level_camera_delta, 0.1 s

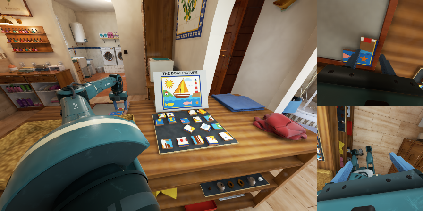R 392 42 -91, 0 100 0, 55 0 -84, 110. L -268 393 646, 0 100 0, 100 0 7, 56. Base. Head 57 30. Camera 440, 0 50 87, 100 0 0

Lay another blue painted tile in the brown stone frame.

R500500500 L544484490500517500500 B500500500
